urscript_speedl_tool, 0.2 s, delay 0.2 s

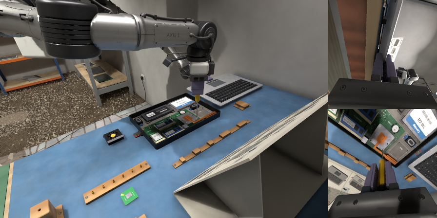R 96 268 532, 0 100 0, 10 0 99, 16. L 219 394 877, 55 0 -83, 0 -100 0, 5. Base. Camera 406, -4 54 84, 100 7 0

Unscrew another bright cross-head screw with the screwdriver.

speedl(in_tool([-0.001, 0.004, 0.002, 0.00, -0.01, 2.22]), a=5) # right
rq_move(255) # right
speedl(in_tool([0.000, 0.000, 0.000, 0.00, 0.00, 0.00]), a=5) # left
rq_move(255) # left
set_base([0.000, 0.000, 0.00])
